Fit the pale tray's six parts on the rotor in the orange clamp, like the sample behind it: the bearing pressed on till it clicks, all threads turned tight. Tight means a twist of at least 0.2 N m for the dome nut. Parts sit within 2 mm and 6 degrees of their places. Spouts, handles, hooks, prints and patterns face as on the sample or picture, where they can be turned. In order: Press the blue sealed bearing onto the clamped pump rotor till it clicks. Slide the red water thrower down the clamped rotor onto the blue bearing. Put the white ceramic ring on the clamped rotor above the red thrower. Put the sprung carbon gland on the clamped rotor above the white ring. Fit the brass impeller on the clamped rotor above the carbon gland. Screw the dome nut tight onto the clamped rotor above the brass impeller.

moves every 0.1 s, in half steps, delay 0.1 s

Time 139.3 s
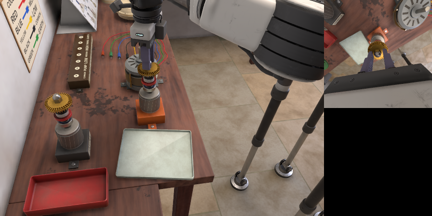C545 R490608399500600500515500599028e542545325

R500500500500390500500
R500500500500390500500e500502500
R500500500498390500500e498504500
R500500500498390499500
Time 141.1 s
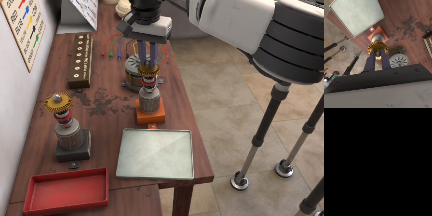C545 R490608399500600500405500531017e542546324

R500500500500586500500
R500500500500606500500e490536494
R500500500502610500500
R498500500502610500500
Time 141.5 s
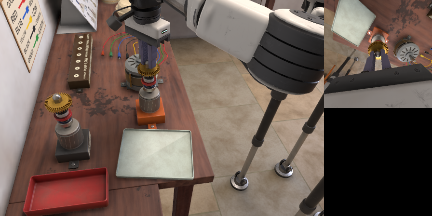C545 R490608399500600500433501574017e541551324

R498500500502610500500
R498500500502610501500
R498498500502610501500
R498498500502610500500
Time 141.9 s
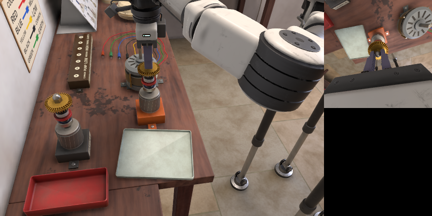C545 R490608399500600500507500600017e539557323

R498498500502610500500
R498498500502610500500
R498498500502612500500e500508498
R498498500502612500500e502494500
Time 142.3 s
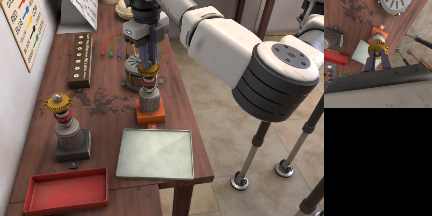C545 R490608399500600499577500564017e538562323

R498498500502610500500
R498498500502610500500
R499498502502610500500e500500500
R500500502502610500500e504488499
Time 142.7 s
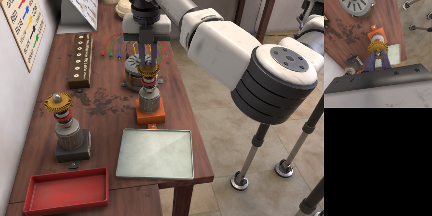C545 R490608399500600499599500489017e538563323

R500500500502610500500
R500498500501610498500
R500498500501610498500e500498500
R500498502502610500500e502484501
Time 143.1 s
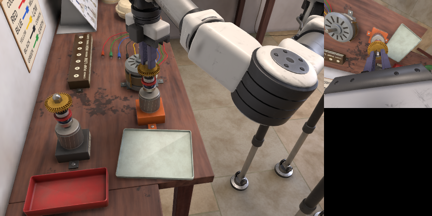C545 R490608399500600500561500421017e538563323

R500498500500610500500
R500498500500612500500
R500498500500612500500
R500498500500610500500
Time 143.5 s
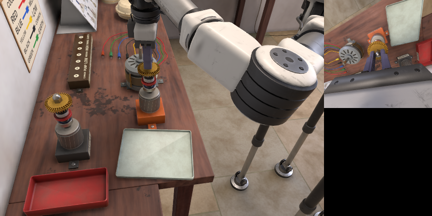C545 R490608399500600500485500401017e538563323

R500498500502602500500
R500498500502566500500
R500498500500526500500
hold
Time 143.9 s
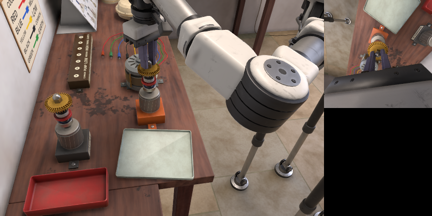C545 R490608399500600500426500432017e537567323

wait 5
R500496498
hold
hold
R500496500500500500511
hold
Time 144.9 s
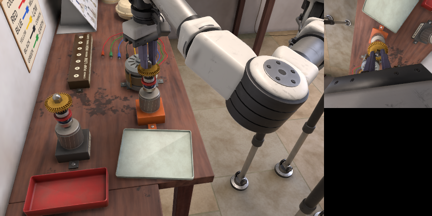C545 R490608399500600500425500434017e537567323

hold
hold
R500502500500476500500
R500502500500432500500
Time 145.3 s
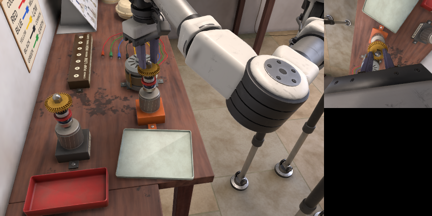C545 R490608399500600500426500433028e537567323

R500500500500402500500
R500500500500392500500
R500500500500390500500
R500500500500390498500
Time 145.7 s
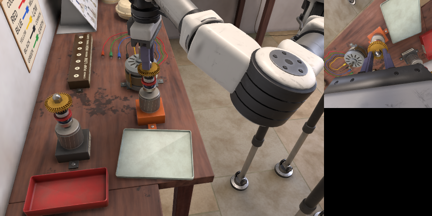C545 R490608399500600500486500401028e538563323

R500500500500390498500
R500500500498388500500
R500500500498388500500
R502500500500390500500
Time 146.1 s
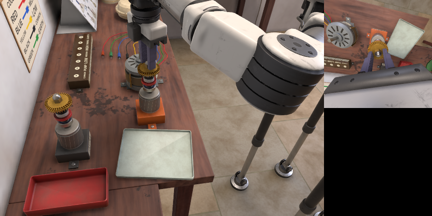C545 R490608399500600499562500422028e539558323

R500500500500390500500
R500500500500390500500
R500500500500390500500
R500500500498390500500
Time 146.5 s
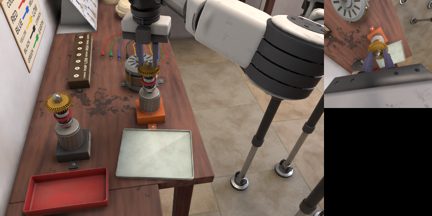C545 R490608399500600500600500491028e541552323

R500500500498390500500
R500500500500390500500
R500498500500390500500e502496500
R500500500498390500500e499508496
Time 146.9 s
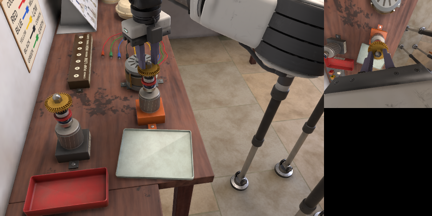C545 R490608399500600500576500565028e542544325

R500500500498390500500
R500500500500390500500e500502500
R500498500500388500500e500504498
R500502500498388500500e497512497
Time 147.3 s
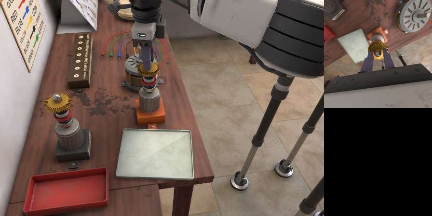C545 R490608399500600500506500600028e542544325

R500500500498390500500e498504500
R500500500498390500500e502492501
R500500500500390500500e500502500
R500500500500390500500e500502500
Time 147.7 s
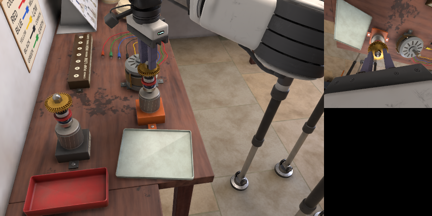C545 R490608399500600500432500573028e542545325

R500500500500414500500
R500500500498456500500
hold
hold
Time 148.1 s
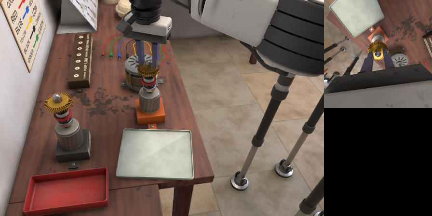C545 R490608399500600500405500532028e543544325

hold
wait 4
R500502500500500500472
hold
hold
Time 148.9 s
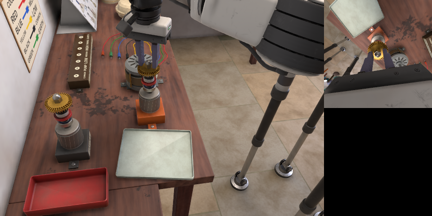C545 R490608399500600500405500532028e543544325

hold
hold
hold
R500498500502524500500
R500498500502566500500
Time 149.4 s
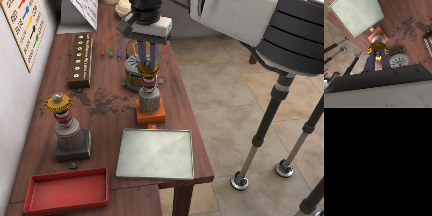C545 R490608399500600500405500532017e543544325

R500498500500598500500
R500498500500608500500
R500498500502610500500
R498498500502610500500
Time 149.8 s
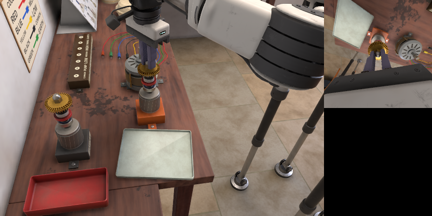C545 R490608399500600499441500581017e541549324

R498498500502610500500e491536496
R498498500502610500500
R498498500502612500500
R498498500502612500500
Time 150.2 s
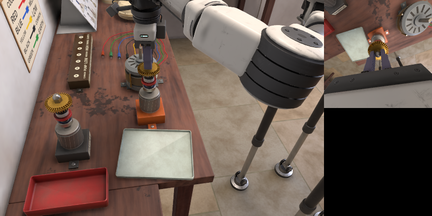C545 R490608399500600499517501599017e540556323

R498498500502610500500
R498498500502610500500
R498498500502610500500
R498498500502610500500e500510498
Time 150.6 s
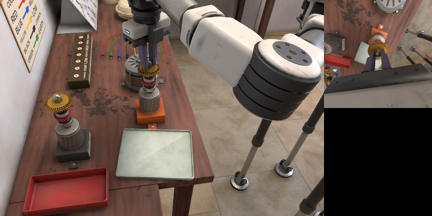C545 R490608399500600499583501556017e538561323

R498498500502610500500e502494500
R498498500502610500500
R500498500502610500500
R500498500501610498500e500500500
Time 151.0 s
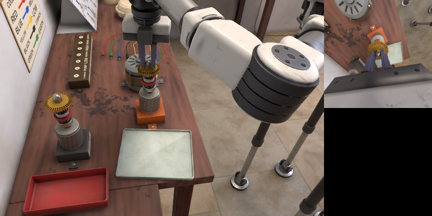C545 R490608399499600499598500479017e538562323

R500498500501610498500e502482501
R500498500502610500500
R500498500500612500500
R500498500500612500500
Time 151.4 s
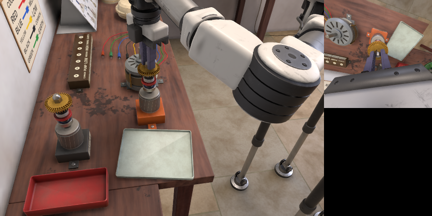C545 R490608399500600500553500415017e538562323

R500498500502610500500e502486501
R500498500502610500500
R500498500500610500500
R500498500500610500500
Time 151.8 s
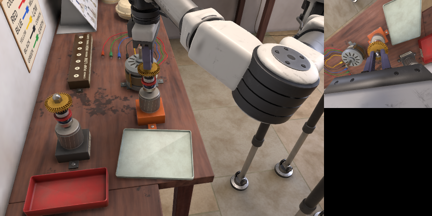C545 R490608399500600500475500403017e538562323

R500498500502586500500
R500498500502544500500
hold
hold
